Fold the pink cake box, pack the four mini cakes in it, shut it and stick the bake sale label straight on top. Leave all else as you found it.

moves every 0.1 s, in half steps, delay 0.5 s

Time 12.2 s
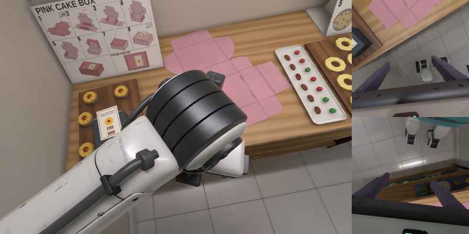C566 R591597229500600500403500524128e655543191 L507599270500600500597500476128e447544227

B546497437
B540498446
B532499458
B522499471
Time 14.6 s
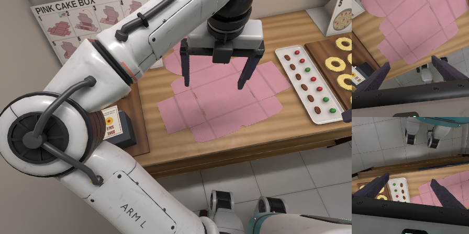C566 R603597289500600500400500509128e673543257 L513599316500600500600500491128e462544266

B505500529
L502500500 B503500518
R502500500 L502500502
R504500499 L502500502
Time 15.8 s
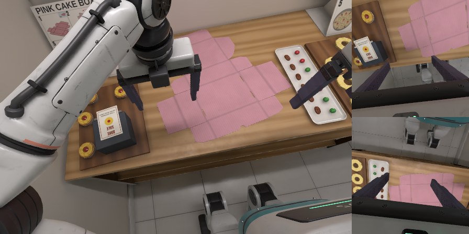C566 R579597302500600500402500483128e653543292 L485599305500600500598500517128e448544241

R500460500e500460500 L500460500e500460500
R500458500e500458500 L500458500e500458500
R500466500e500464500 L500466500e500464500
R500482500e500480500 L500482500e500480500
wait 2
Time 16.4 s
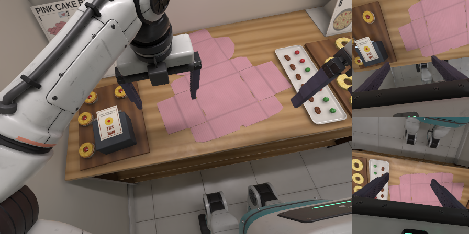C566 R579594302500600500402500483128e653540293 L485596305500600500598500517128e448541241

hold
hold
R512532527500496500460 L511532492500496500460
R522566553500492498460 L520566487500492502460
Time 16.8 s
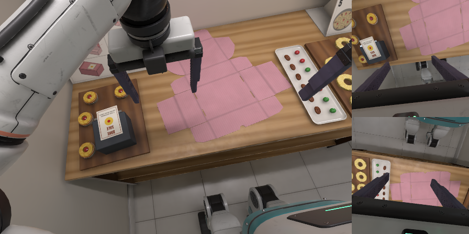C566 R579587302500600500402500483128e653533293 L485589305500600500598500517128e448534241

R527580563500492498460 L522582485498492502460
R527576563502492500500e518540514 L522580483500492500500e493516505
R527576561502492500500e516538512 L524578482500492500460
R527576561502492498460e512540512 L522578483500492500460
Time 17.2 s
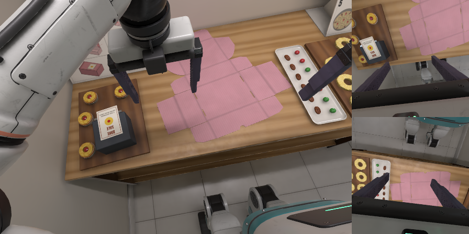C566 R579588303500600500402500482128e653533293 L485590305500600500598500518128e448534241

R525578561502492498460e508540513 L520580485500492500460
R524580557502492500460e506540511 L518580487500492500460
R521584550502492500460 L517580490500492502461
R518590540502492498473 L513582492500492502500
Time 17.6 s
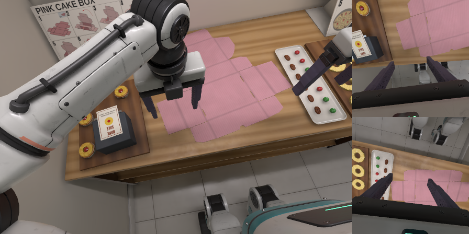C566 R585605316501600500403501476096e656543296 L490607301499600500597501524088e446538242

R512594529502490498500 L507582495500490500500e498540527
R506590515502492500500 L503578495500492500500e495544523
R503558508502496500500 L504548497500496500500
hold
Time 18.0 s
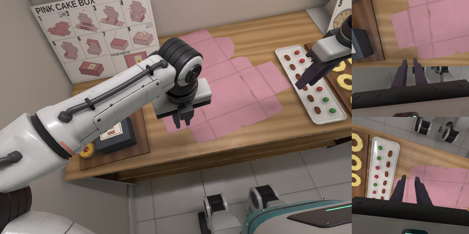C566 R590622329502600500405502470017e658551299 L495625298498600499595502530009e445542245

L500498500
hold
hold
hold
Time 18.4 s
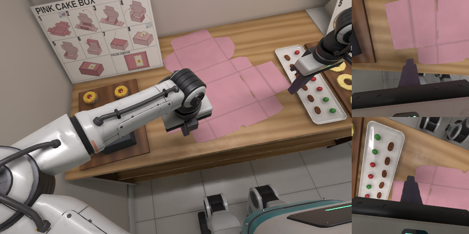C566 R593642334503600500407503464000e658561302 L496642297497600498593504536000e445549251

R500536498 L507534503
R501566496 L513566504
R502562498 L510562503e503540524
R500538500 L504538501e495538511
R500522500 L500522500e496518503
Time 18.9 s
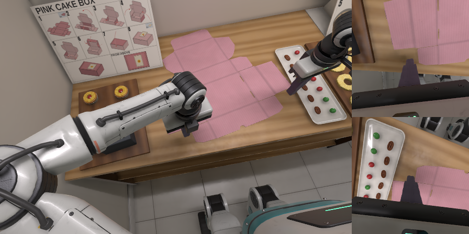C566 R593642334503600501407503464000e657562302 L496642297497600499593504536000e445550251

R500516500 L500516500e500506502
Le500506502
hold
hold
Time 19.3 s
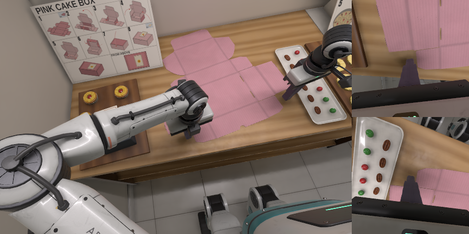C566 R593653334503600501407503464000e657567303 L498653298496600498593504536000e446556256

hold
R496500499 L502500502
R492500497 L507500503
R485500496 L513500504
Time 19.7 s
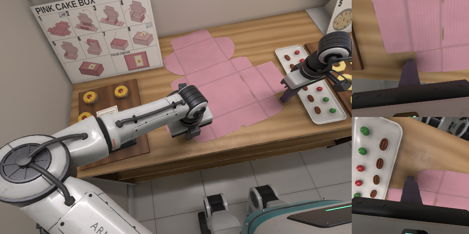C566 R593656334503600501407503464000e657568303 L498656298497600499593504536000e446559256

R483500494 L517500506
R487500496
hold
R492494497
R492486497
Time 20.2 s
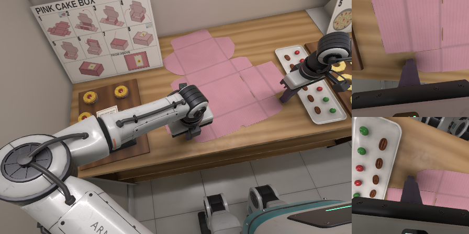C566 R592656334503600501407503464000e656568304 L499656298496600499593504536000e446559257

R489476495
R487468494
R481460493
R472456490e486474502
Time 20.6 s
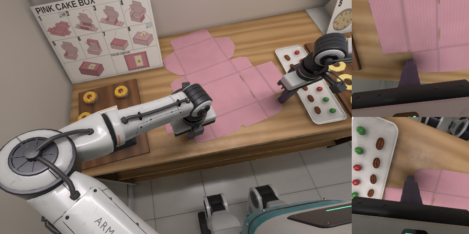C566 R590656333504600501407504464000e654568304 L500656298496600498593504536000e448559258

R460458486
R449468481
R440482478497500510500
R436498475495500519500
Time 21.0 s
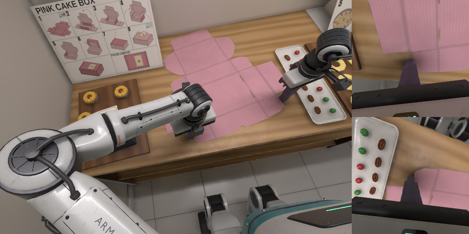C566 R590650333504600501407504464000e654565304 L500656298496600498593504536000e448559258

R443502480491500523500 L504500501
R445510482490500526500
R449522483491500523500
R453532482495500519500
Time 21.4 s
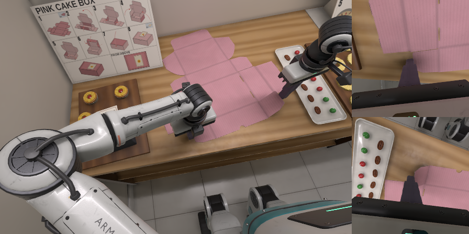C566 R584642330505600502407505464000e650561305 L500656298496600499593505536000e448559259

R459544484
R468550488500500500500
R481540495501500496500e473510508
R492526497e482502505 L502500502
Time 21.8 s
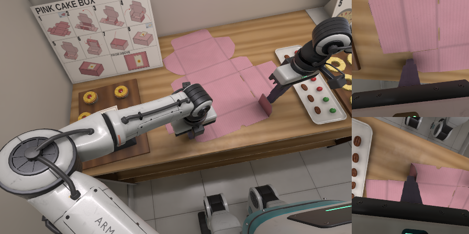C566 R571642325489599495407488465000e649565306 L501656299496600499593504536000e448559259

R498512500502500498500 L504500501
L507500503
L507494503
L507486503
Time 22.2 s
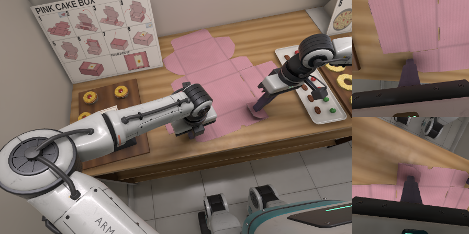C566 R562651322482598493408481465000e645571307 L501656299497600499593504536000e448559259

L508476503
L511470505
L517462508
L526458510e513476506
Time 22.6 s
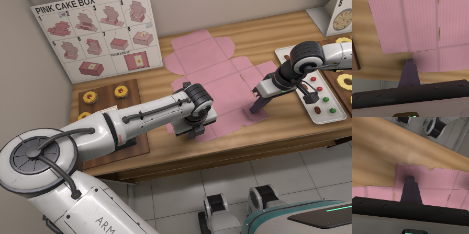C566 R561654322484599494408483465000e642571308 L501656299496600499593504536000e448559259

R500506498 L538460515e522474515
L549466519501500496500
L558478522505500489500
L562494523508502483500
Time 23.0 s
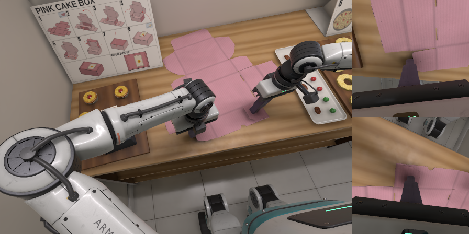C566 R561654322484599494408483465000e642571308 L502651299496600498593505536000e448557259

L562510523509502477500
L556512522508500475500
L549522519509498477500
L547532518507500481500e501522510
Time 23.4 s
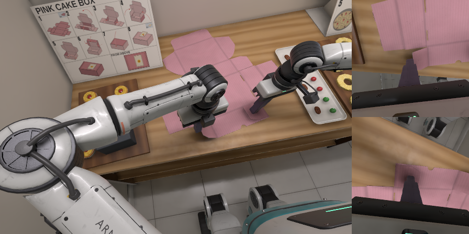C566 R561654322484599494408483465000e642571308 L508642301496600498593505536000e452552261

L540544514e515522522
L532550512500500498500e527522531
L517542508498500502500e528512526
L507526503499500504500e514506514
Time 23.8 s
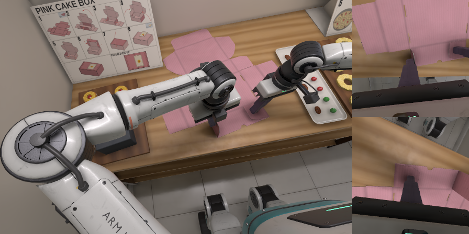C566 R561654322484599494408483465000e643571308 L521642306510599504593489535000e453555263

L500510502
L500504500
hold
hold
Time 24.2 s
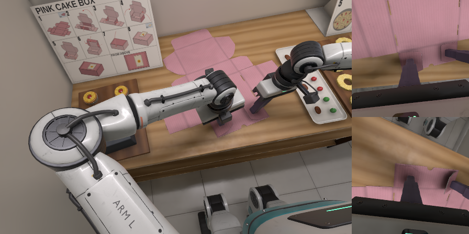C566 R561654322484599494408483465000e643570308 L529651309518598507592481535000e457560268

R493506479498504500500 L492504487500504500500
R486506460498508500500 L484504472500508500500
R482506448500510500500 L479504463500510500500
R483506450500510500500 L477504463500510500500
R483506450498510500500 L479504463498510500500
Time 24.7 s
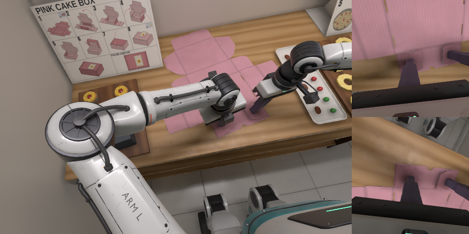C566 R561654322484599494408483465000e643570308 L530654310516598506592483535000e459561270

R483506452498510500500 L479504465498512500500
R483506450498510500500 L479504465498512500500
R485506450498510500500 L479504465498510500500
R485506450498510500500 L479504465500510500500
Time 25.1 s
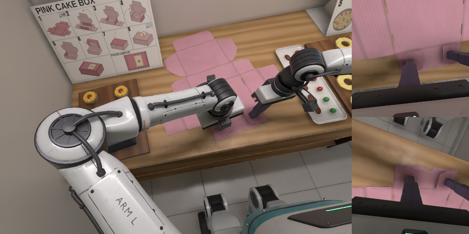C566 R559654316484599496406483469000e642570308 L528654305517598506594482530000e455561267

R485506454498508500500 L481504466500510500500
R490506471498506500500 L487504478e490494485
R496500488498502498500 L495496491498502502500
R499462496497500496500 L497460496499500504500
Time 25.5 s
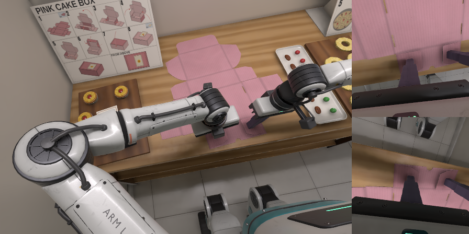C566 R555654306483598497404483477000e639569309 L523654298517598504596482523000e450561262

R502420500499500494500 L496420501499500506500
R509400509501500494500e507440491 L491402507499500506500
R518408526501498494500e512444488 L480408517497500507500
R536440551501500492500 L455438537497500507500
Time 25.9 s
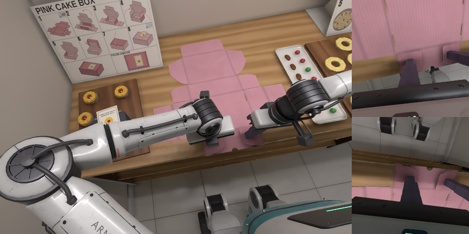C566 R552654297483598498403482483000e636569309 L520654291518598504597482517000e446560257

R551472574501500492500 L433470554499500508500
R559492587501500494500 L420492562499500508500
R561502588501500494500 L418500564497500508500e498504500
R561504586501500492500 L418504564499498508500e503502506
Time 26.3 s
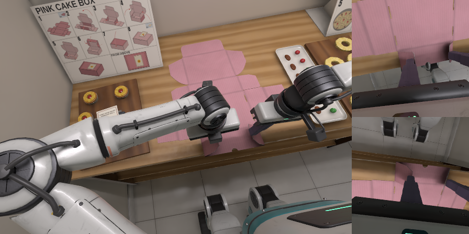C566 R553640297486599498402486483000e636561308 L519640292514599503598486517000e446554254

R561504586501500492500 L418506564499498508500e505502509
R557506589503500492500 L421508568499500508500
R551512590503500492500 L427514571501500508500
R535526592503500492500 L442528577501500508500
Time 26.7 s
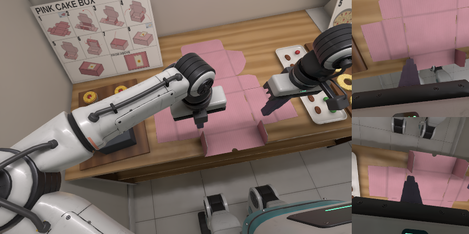C566 R562631312491600499402491483000e643557306 L506631302509600502598491517000e445552251

R517542592503500493500 L457542581501500508500
R499554589503498493500 L474552585499500508500
R489556580503500493500 L485554579501500508500e555528563
R491536548503500495500 L493536549503500506500
